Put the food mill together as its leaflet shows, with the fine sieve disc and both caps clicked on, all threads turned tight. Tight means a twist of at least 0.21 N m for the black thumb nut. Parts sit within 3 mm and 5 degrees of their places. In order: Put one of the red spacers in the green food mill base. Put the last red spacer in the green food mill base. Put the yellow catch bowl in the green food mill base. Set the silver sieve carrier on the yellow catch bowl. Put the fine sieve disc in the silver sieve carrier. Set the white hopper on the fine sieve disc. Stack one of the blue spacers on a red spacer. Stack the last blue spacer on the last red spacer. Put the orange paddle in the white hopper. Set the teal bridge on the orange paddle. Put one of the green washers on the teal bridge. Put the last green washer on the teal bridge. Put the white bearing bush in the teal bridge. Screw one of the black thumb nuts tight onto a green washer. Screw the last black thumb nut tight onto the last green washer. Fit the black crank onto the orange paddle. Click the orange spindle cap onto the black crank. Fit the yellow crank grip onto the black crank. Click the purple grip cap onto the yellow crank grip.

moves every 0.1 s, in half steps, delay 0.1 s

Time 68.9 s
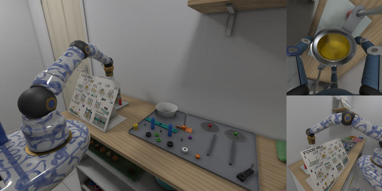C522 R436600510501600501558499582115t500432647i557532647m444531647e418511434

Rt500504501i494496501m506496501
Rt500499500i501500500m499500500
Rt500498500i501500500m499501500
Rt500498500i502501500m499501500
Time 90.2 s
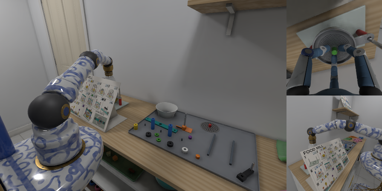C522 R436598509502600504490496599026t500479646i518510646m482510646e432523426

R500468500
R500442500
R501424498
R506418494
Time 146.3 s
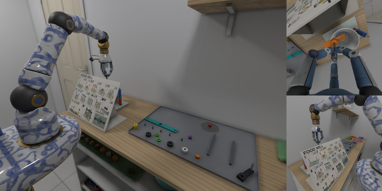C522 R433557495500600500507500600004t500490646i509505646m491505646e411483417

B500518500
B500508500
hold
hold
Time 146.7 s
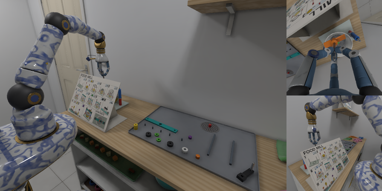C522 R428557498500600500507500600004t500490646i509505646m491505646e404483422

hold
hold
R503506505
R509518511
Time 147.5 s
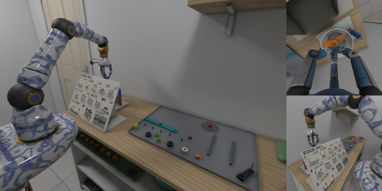C522 R431566504500600499507501600004t500490646i509505646m491505646e407488427

R515538526
R508520515
R504508506t500512494i485492490m516492490
R501504503t500509495i487493492m514493492
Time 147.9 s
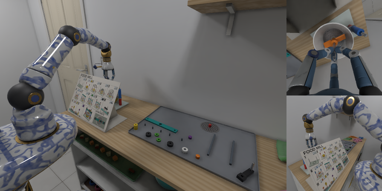C522 R434573509501600499508500600004t500490646i509505646m491505646e409495434

R500500500502500501500
R500500500
hold
hold
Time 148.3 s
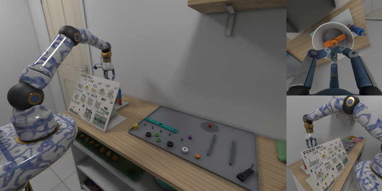C522 R434574509501600500508500600004t500490646i509505646m491505646e410495434

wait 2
R500498500
R503500499500498500500
R505502497
R507506498500496500500
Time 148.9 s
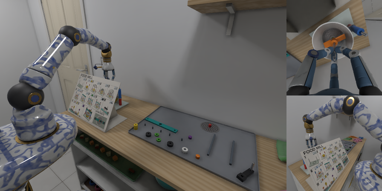C522 R435574509501600500508500600004t500490646i509505646m491505646e410495434

R505510497
R503512497500498500500
R503510499t499510495m515492491
R503512499t499512494i484492490m516491490
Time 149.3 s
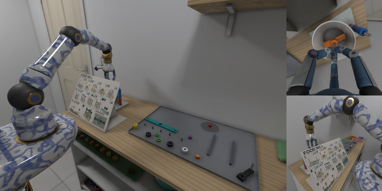C522 R436576509501600500506500600004t500490646i509505646m491505646e410495434

R500518500t499513493i483491489m518490488
R500520500t499514492i482490488m519490487
R500516500
R501510498
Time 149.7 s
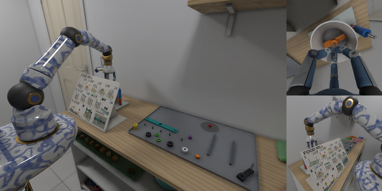C522 R436580509501600500505500600004t500491646i509505646m491505646e411496434

R501506498
R500504500
hold
hold
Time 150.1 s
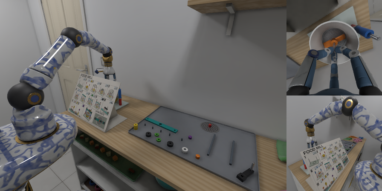C522 R436582509501600500505500600004t500491646i509505646m491505646e411497435

hold
Rt500507497i490495495m510495495
Rt500501500i499500500m501500500
Rt500499500i501500500m499500500
Rt500499499i501501499m499501499
Rt500498499i502501499m499501499
Rt500498500m498501500
Rt500493500i505503500m494503500
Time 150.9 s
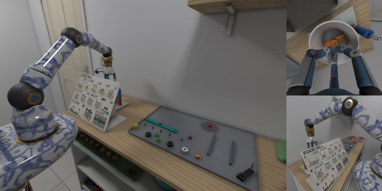C522 R436582509501600500505500600009t500488646i511506646m489506646e411497435

Rm495503500
hold
hold
hold
hold
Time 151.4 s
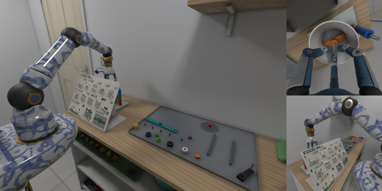C522 R436582509501600500505500600021t500481646i516509646m484509646e411497435

hold
hold
R501500498
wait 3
R500488500
R500472500
R503450499
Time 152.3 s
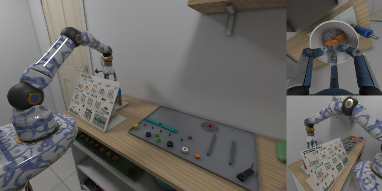C522 R436580509501600500505500600021t500481646i516509646m484509646e411496434

R506434496
R518432483
R535440469500502500500
R555460453498512499500
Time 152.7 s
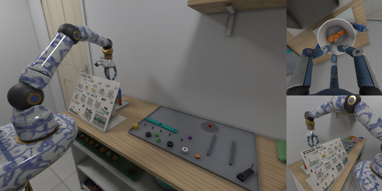C522 R439566506501600501506499600021t500481646i516509646m484509646e411493431

R572482441498520499500
R583494432500522500500
R587498427500522500500
R579498433498518499500
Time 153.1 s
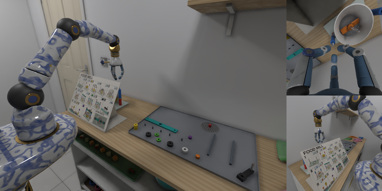C522 R455563493501600500520499598021t500481646i516509646m484509646e415488424

R567498444498514499500
R548500461500510500500
R529500476500508500500
R512500489
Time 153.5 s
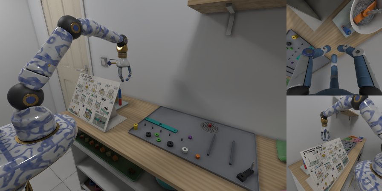C522 R468562482501600500529500596021t500481646i516509646m484509646e419486418

hold
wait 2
Rt500497502i503502502m497502502
Rt500482506i516509505m484509505
Rt500461506i535521505m465520505
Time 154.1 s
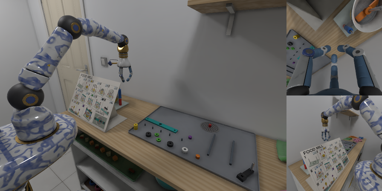C522 R468563481501600500530500595023t500481646i517509647m483510647e420486418

Rt500449500i546527500m454527500
Rt500455494i540523495m460523495
Rt500474494
hold
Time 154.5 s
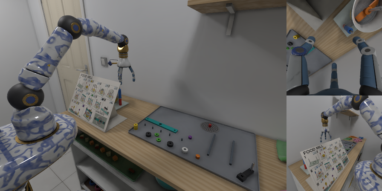C522 R468563481501600500530500595125t500429650i560535650m439535651e420486418

Rt500497499
hold
hold
R506502496t500511500i495497500m505497500
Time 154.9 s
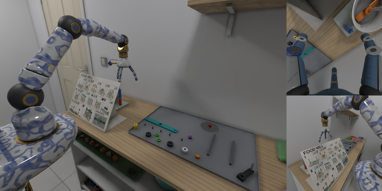C522 R468563481501600500530500595142t500418647i571541647m429541647e420486418

R511506493500502500500t500513500i490494500m510494500
R517512487t500511500i490494500m510494500
R521518482500504500500t500507500i490495500m509495500
R529524476500506500500t500506500i490495500m509495500
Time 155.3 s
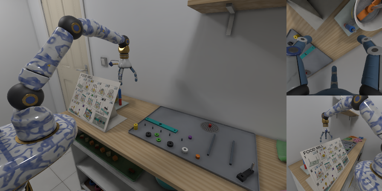C522 R470563480501600500531500595128t500429647i563536647m437537647e421487417

R538528468500506500500t500505500i490494500m509495500
R544534462500508500500t500505500i490494500m509495500
R549538459500510500500t500506500i490494500m509495500
R551538460500508500500t500507500i490494500m509494500
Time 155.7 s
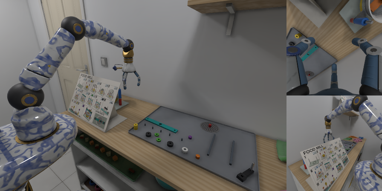C522 R478570473500600500536500593104t500437647i550529647m449530647e424488416

R552538458500508500500t500508500i490494499m510494500
R552538458501510498500t500508500i490494494m510494497
R550538457500510500500t500508500i490494490m510494493
R550538457500508500500t500508500i491495488m510494489
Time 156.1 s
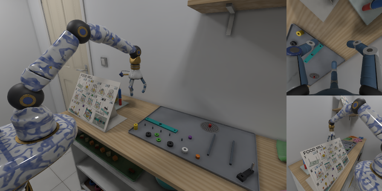C522 R488578465500600500541500591083t500445647i539523646m458524647e431491414

R550538457501508498500t500510496i496498494m504498494
R552538458501510498500t500512491i497499496m504498494
R550538457498510499500t500512488m503499495
R552540458498510499500t500510494i496498498m504498498
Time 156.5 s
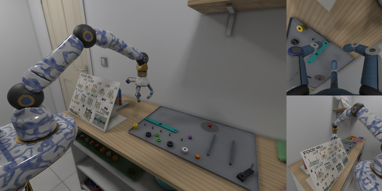C522 R501587454500600500548500587057t500459643i529517635m469518637e438496412

R552538458501508498500t500511499i488492493m513493493
R550538457501508498500t500498501i501500500m500500499
R550538457500510500500t500499497i503501501m498501500
R552540458500510500500t500497497i507504503m494503502
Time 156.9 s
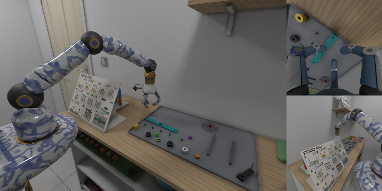C522 R512596445501600499554500584037t500471637i521512630m478513631e445503410

R549538459501508498500i503502501
R547536461501508498500t500500498
R541532465500508500500t500500499
R534526473500506500500
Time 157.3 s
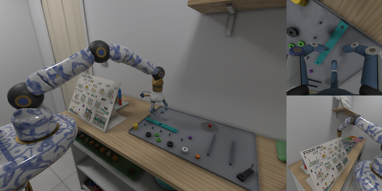C522 R522604436500600499560500580048t500468634i528516633m473516633e453512407

R525518481501504498500
R514510488
R509506490500502500500
R506504496
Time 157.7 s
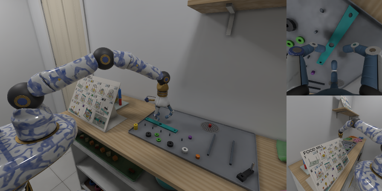C522 R528609431500600500562500578048t500468633i528516633m472516633e457518405

R503502497
hold
R500500500
hold
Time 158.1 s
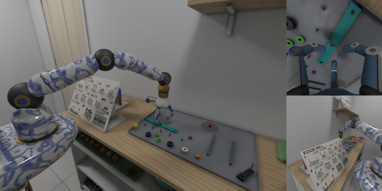C522 R529610431500600499563500578048t500468633i528516633m472516633e457519405

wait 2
R500508500
R501516498
R503526499499502497500
R502534501
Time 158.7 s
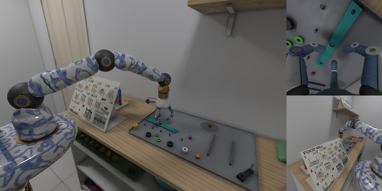C522 R529611430500600499563500578048t500468633i528516633m472516633e458520405

R500534500
R500532500t500502499i499499499m501499499
R500524500i497498499m503499499
R500518500i499499500m501500500
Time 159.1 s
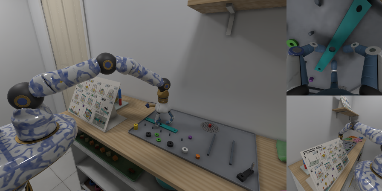C522 R530619430501600499564500577048t500468633i528516633m473516633e459524406

Ri498499499m503499499
R500502500t500503499i496498498m505497498
hold
hold
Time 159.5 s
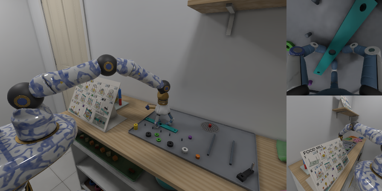C522 R529621430501600499564500577042t500470632i525514632m476515632e459525406

R500500500t500504499i497498499m504497499
hold
Rt500504499i497497500
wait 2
Ri498498499
hold
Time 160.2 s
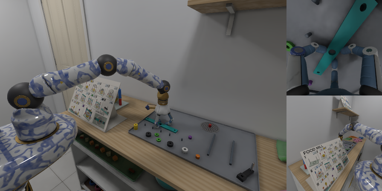C522 R529621430501600499564500577037t500471632i521513632m479513631e459525406

R500500500
R500494500
R497484501
R488466511
R474450523
R450436545
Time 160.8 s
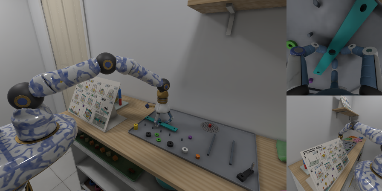C522 R528618431501600499564500577036t500471632i521514632m479513631e458522406

R428430560499498502500
R419426568
R418426572500498500500
R418426572
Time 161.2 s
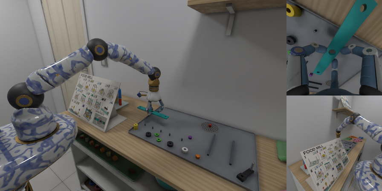C522 R515603443501600499563500578036t500471632i521514632m479513631e448507411

R416426571499498502500
R418426570
R418426572499498502500
R417428574
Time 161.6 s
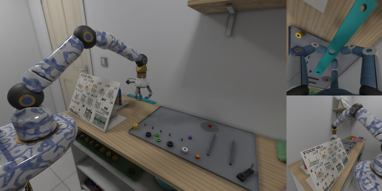C522 R497587459502600499562500578036t500471632i521514632m479513631e434495415

R415434573499498502500
R413444574500496500500
R407454579
R404468582
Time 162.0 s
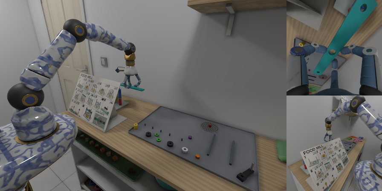C522 R478573475502600499560500580036t500471632i521514632m479513631e423489419

R403482584501498503500
R402498586
R402510586
R411518578500498500500
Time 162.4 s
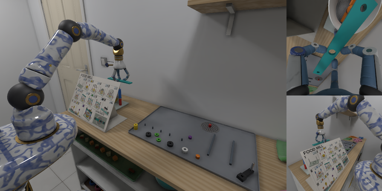C522 R457568494502600499560500580036t500471632i521514632m479513631e414490426

R423522567
R445518545
R468510527
R486502512
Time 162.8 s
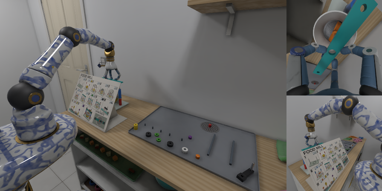C522 R440572509502600499559500581036t500471632i521514632m479513631e409496435

R494502504
hold
hold
hold
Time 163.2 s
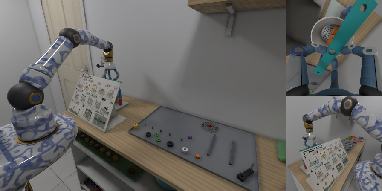C522 R438573510502600499559500581036t500471632i521514632m479513631e408497436

R501498498500496500500
R499500497
R498504499500498500500
R498508499
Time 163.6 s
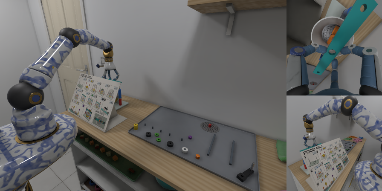C522 R438573510502600499557500582036t500471632i521514632m479513631e408497436

R500510500
R500512500
R500514500
R500514500
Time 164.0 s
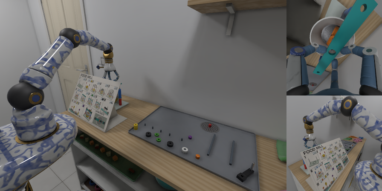C522 R438576510502600499557500582036t500471632i521514632m479513631e408497437

R501512498
R501508498
R500504500
R500502500
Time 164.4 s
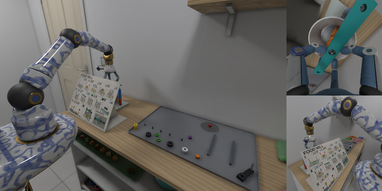C522 R438578510502600499557500582036t500471632i521514632m479513631e408498437

hold
R500500500
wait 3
R501504498
R501510498
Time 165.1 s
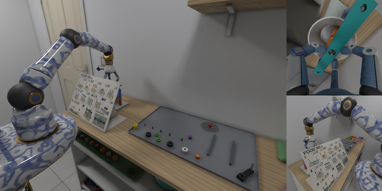C522 R438579510502600499557500582036t500471632i521514632m479513631e408498437

R500514500
R498514499
R500512500
R502508501
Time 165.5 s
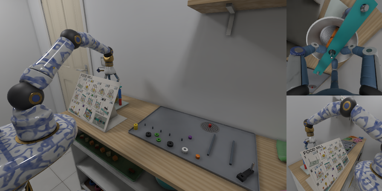C522 R438582510502600499557500582036t500471632i521514632m479513631e408498437

R502506501
R500504500
R499502497
R497500497
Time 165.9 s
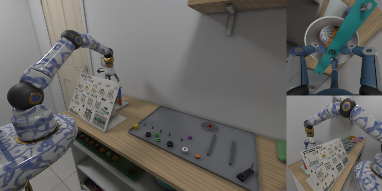C522 R438583510502600499557500582036t500471632i521514632m480513631e409499438

R498500499
R500502500i499496499
R500504500
R500504500
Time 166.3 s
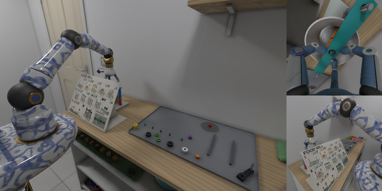C522 R438584510502600499557500582036t500471632i521514632m480513631e408499438

R500506500
R500506500
hold
hold
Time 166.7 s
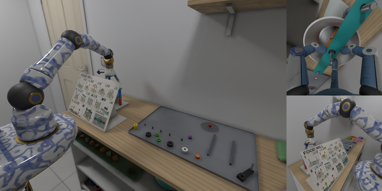C522 R438585510502600499557500582036t500471632i521513632m480513631e409499438

Rt500503499i499498499
Rt500501500i500499500m500499500
Rt500499500i501500500m499500500
Rt500499500i501501500m499501500
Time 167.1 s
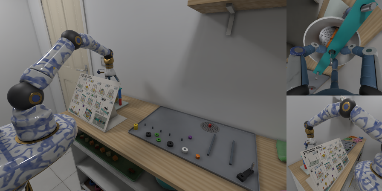C522 R438585510502600499557500582037t500470633i521514632m480513631e409499438

Rt500498500i502501500m498501500
Rt500498500i503501500m497502500
Rt500495502i506503503m494503503
Rt500494505i508504506m491504507
Rt500496504i507503506
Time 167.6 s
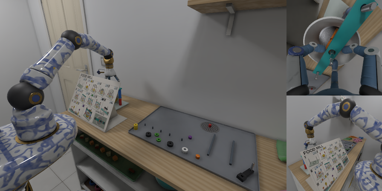C522 R438585510502600499557500582046t500466634i526516633m475516633e409499438

Rt500499503m495502504
hold
Rm498500501
hold
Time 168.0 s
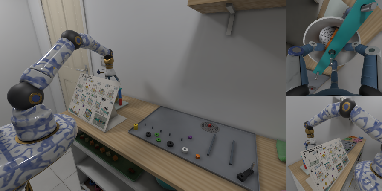C522 R438585510502600499557500582056t500464638i531518638m469519638e409499438

Ri501500500m499500500
Rt500499500
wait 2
R500486500
R501470498
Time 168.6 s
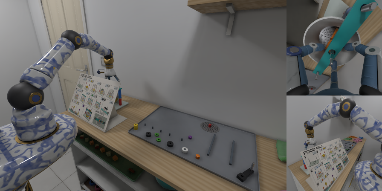C522 R438585510502600499557500582058t500463638i532518638m468518638e409499438

R503446497
R511432493t500502499i497499497m502499497
R532440479t500509494i492496494m507496494
R554460463t500509496i497498499m503498499
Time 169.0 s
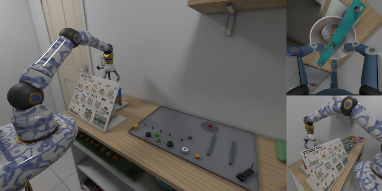C522 R439575509502600499557499582057t500464638i531518638m469518638e408496436

R576492447500498500500t500509496i488493496m512493496
R592518437500496500500t500497500i498499498m502499498
R596530431t500498499i500500498
R593532423500498500500i501500499m500500499
